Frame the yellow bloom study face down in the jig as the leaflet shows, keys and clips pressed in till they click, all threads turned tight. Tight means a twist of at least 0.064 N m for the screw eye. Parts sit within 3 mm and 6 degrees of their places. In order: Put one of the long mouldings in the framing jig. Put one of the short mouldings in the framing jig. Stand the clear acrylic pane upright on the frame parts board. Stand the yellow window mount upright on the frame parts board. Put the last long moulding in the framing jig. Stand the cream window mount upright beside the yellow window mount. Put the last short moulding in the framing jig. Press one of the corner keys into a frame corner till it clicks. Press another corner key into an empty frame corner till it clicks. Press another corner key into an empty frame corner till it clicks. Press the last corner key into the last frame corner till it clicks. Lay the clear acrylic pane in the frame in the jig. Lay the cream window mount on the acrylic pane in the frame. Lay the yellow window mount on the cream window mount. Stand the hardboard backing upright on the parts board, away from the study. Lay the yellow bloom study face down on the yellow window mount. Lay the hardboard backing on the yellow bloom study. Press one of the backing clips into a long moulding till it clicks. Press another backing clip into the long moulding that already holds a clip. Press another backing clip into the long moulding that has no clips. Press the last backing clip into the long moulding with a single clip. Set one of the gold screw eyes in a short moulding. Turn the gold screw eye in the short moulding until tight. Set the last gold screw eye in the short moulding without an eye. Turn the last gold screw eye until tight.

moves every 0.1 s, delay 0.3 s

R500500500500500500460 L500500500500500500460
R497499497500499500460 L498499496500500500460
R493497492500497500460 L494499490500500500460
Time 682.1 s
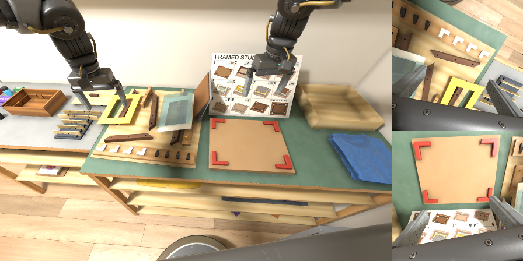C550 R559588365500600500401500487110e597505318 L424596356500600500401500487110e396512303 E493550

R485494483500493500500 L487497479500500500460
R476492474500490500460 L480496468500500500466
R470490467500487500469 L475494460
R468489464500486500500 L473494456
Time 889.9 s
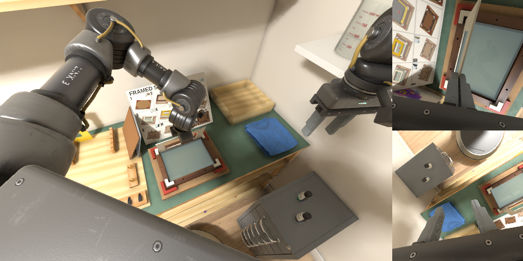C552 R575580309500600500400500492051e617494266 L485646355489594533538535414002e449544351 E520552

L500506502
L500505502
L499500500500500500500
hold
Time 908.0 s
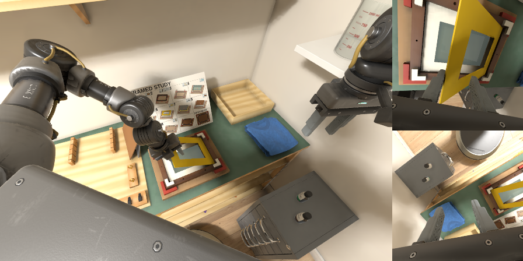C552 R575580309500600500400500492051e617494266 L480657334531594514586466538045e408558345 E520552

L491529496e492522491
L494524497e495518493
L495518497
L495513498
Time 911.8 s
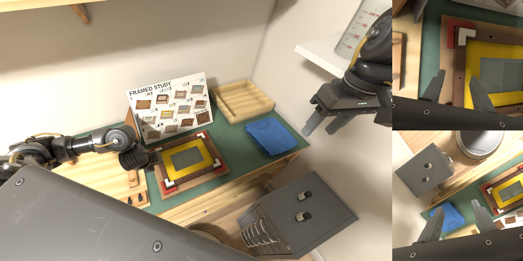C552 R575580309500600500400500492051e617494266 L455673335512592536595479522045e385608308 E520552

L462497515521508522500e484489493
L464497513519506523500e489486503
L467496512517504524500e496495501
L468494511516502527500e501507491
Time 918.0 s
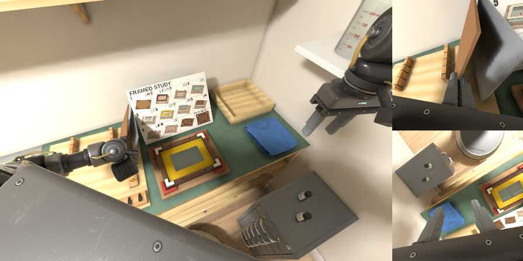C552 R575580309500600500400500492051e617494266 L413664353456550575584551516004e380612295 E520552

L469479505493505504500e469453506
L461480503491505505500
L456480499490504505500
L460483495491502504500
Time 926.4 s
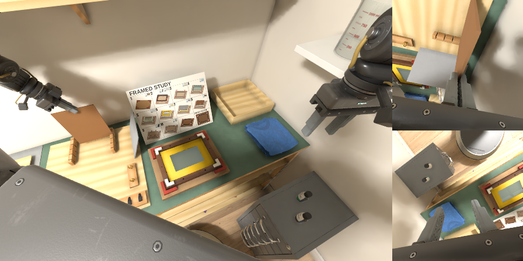C552 R575580310500600500400500492051e617494266 L367632379543589516465500594004e364540311 E520552

hold
L500499499
hold
hold
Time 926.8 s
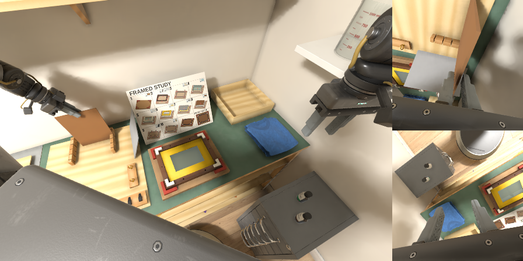C552 R575580309500600500400500492051e617494266 L368636379543589516465500594015e365543312 E520552

L500485500
L500471500
L501461500
L501464499
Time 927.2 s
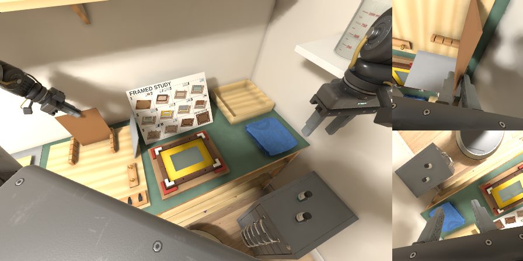C552 R575580309500600500400500492051e617494266 L367636379543589516465500594015e365543312 E520552

L501477500
L500491500
hold
hold
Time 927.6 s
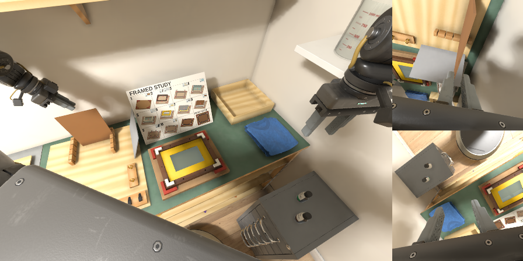C552 R575580310500600500400500492051e617494266 L367622379543589517464499593015e364535309 E520552

hold
hold
L499500498
L497502496500500502500
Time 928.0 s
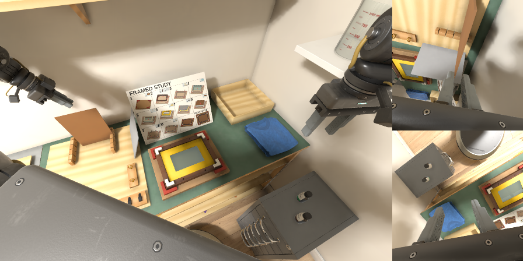C552 R575580309500600500400500492051e617494266 L367621379543589516465500594015e364534309 E520552

L493505492499500503500
L491507489499500505500
L489509485499501506500
L488511482499501507500
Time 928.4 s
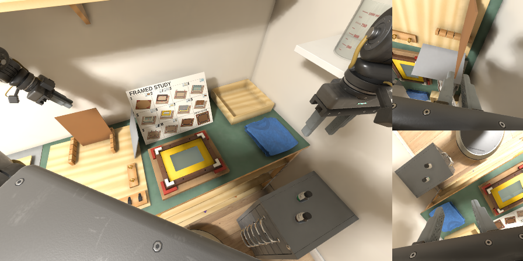C552 R575580309500600500400500492051e617494266 L367622378543589516465500594015e364535309 E520552

L487513479499502508500
L486516476498503509500
L487519472497504510500
L489520470496505510500
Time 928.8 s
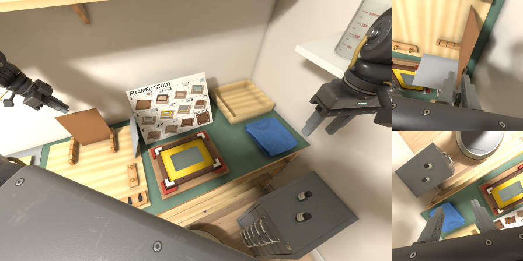C552 R575580309500600500400500492051e617494266 L362625372536592515465498594015e362535305 E520552

L491522468495507510500e492508487
L493522466495509511500e492512487
L497522466494510511500e492513487
L500522468494512511500e493514489
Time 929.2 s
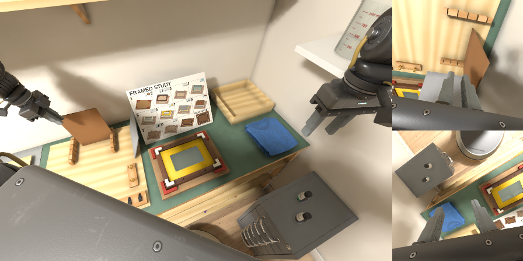C552 R575580309500600500400500492051e617494266 L357633362524597510471497596015e358536300 E520552

L502521470494514510500e495514493
L504520472494516510500e497516496
L505516476494517510500e497516496
L507514479494519510500e497518498
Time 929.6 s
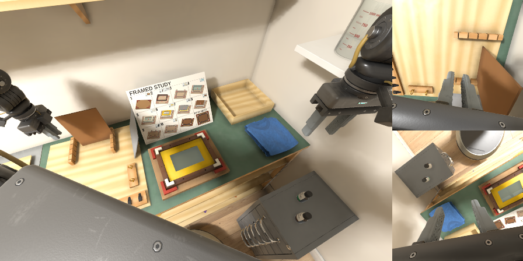C552 R575580310500600500400500492051e617494266 L355641349510600501484501599015e355541295 E520552

L507511483495519509500e499517501
L508508488496519509500e501513503
L507506492497519508500e501511505
L507504495497518507500e502510505
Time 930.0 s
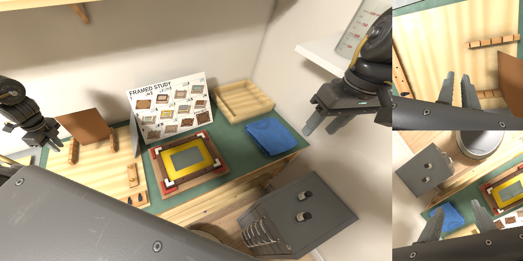C552 R575580309500600500400500492051e617494266 L357648338495600492507508599015e354547293 E520552

L506502498498517507500e503509504
L506500500498515507500
L504499501499513506500
L503499501499510504500
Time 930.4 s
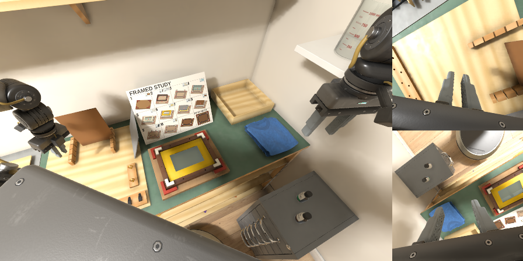C552 R575580309500600500400500492051e617494266 L360651335481598490532515593015e354552294 E520552

L503499501500507503500
L502499502500505502500
L501499501
hold
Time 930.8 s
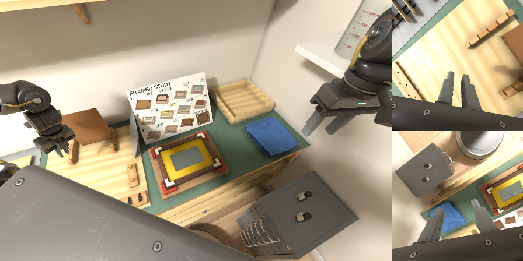C552 R575580309500600500400500492051e617494266 L362651335472596493548520586015e355555296 E520552

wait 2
L502501500
L506504501500500499500
L513507503500501497500
L520511505500501495500
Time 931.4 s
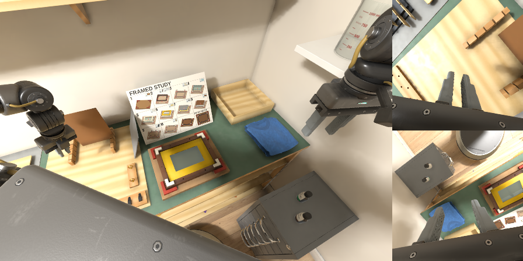C552 R575580309500600500400500492051e617494266 L362651335470595494551521583015e355556296 E520552

L528514507501501494500
L535515509501502493500e507513512
L541516511501503492500e510513516
L547515514500504491500e512513519
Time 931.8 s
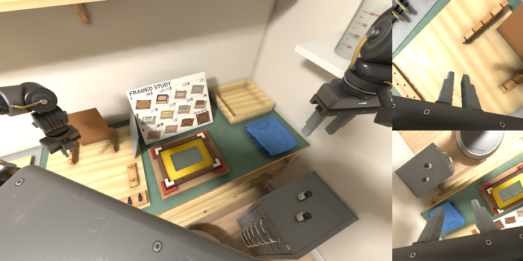C552 R575580310500600500400500492051e617494266 L367654337473596494552519583015e356558297 E520552

L550514514499506491500e516515523
L553512516499508492500e519515526
L554509517499510493500e523512530
L554504518499511495500e526506533
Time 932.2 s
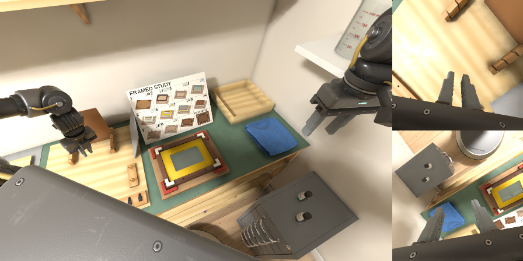C552 R575580310500600500400500492051e617494266 L383660341484599496557513581015e360564303 E520552

L551499521499512497500e529501535
L548494522500514498500e532495536
L543489524500514500500e533489535
L537484526501514502500e536483535
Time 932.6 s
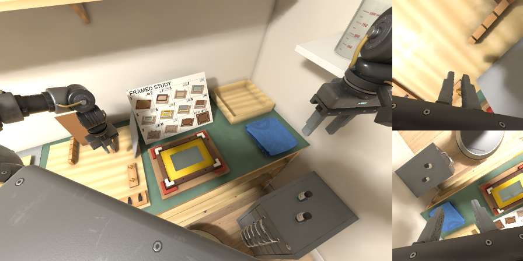C552 R575580309500600500400500492051e617493266 L404664348493600496568508573015e369569315 E520552

L529480526502514505500e534477531
L521476527503514507500e535472529
L514472528503513508500e535468526
L509470528503511509500e532466521
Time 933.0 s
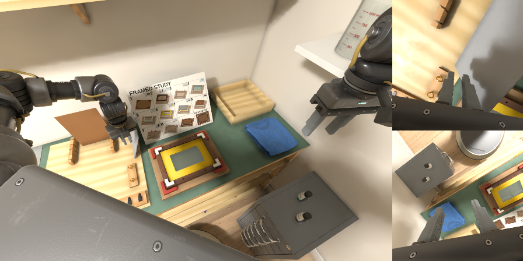C552 R575580309500600500400500492051e617494266 L422660357492600497581508558015e382565330 E520552

L505468527504510509500e530466516
L501469525505508509500e526468512
L499470523505506509500e521471508
L497473519504505508500e520473506
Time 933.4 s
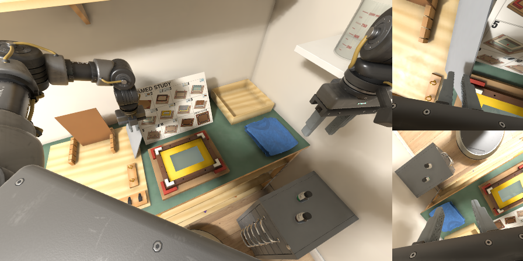C552 R575580309500600500400500492051e617494266 L429650369482598504589515543015e396553340 E520552

L497477515503504506500e516479504
L498482511503502505500e511484502
L498489507502501503500e506491501
hold
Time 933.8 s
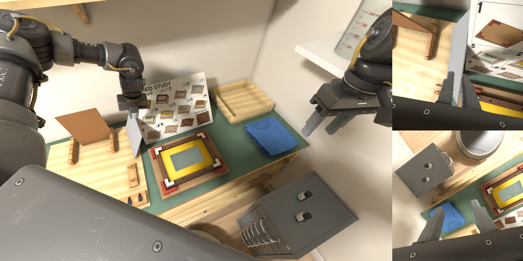C552 R575580309500600500400500492051e617494266 L428638378471595512591523536015e405540344 E520552

hold
hold
L499509501
L497518501
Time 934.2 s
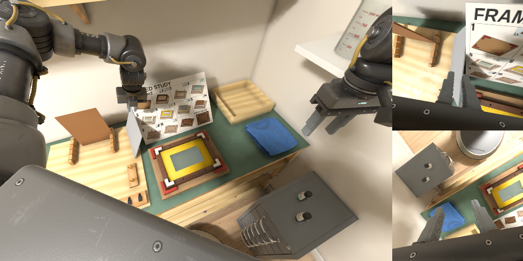C552 R575580310500600500400500492051e617494266 L428632382467593515590526534015e408536344 E520552

L496525501
L495525502
L496525502
L496522502
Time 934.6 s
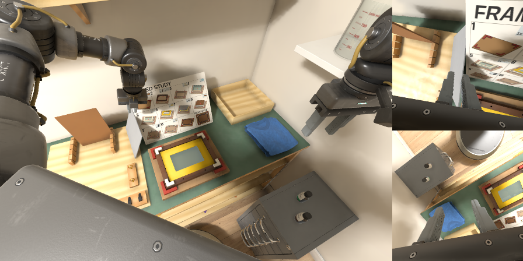C552 R575580310500600500400500492051e617494266 L427636382467593515590526534015e408538345 E520552

L498514500
L499505500
hold
hold
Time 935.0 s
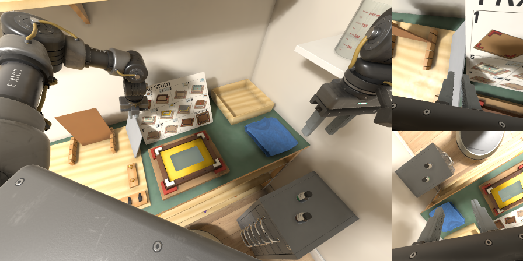C552 R575580309500600500400500492051e617494266 L426646383467593515590526534015e409545345 E520552

L501500501500499501500
L501501502499497503500
L502504503499495505500
L502505504498494506500
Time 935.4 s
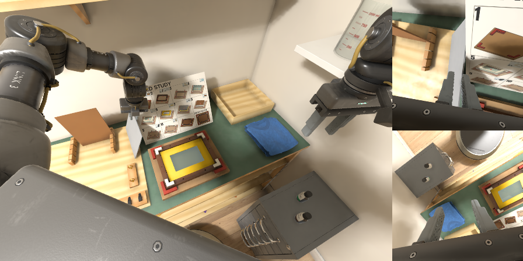C552 R575580310500600500400500492051e617494266 L425647383467593515590526534015e409546346 E520552

L501507504498494505500
L499509503499495504500
L497511500
L496512498
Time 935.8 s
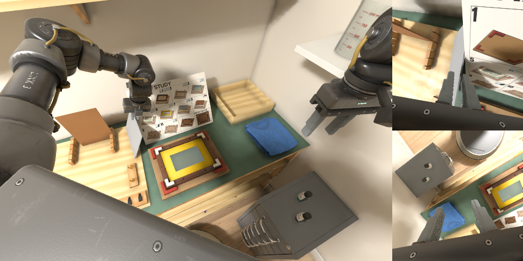C552 R575580309500600500400500492051e617494266 L426649384460591511586533540015e415548348 E520552

L495512497
L495512498
L498507499
hold
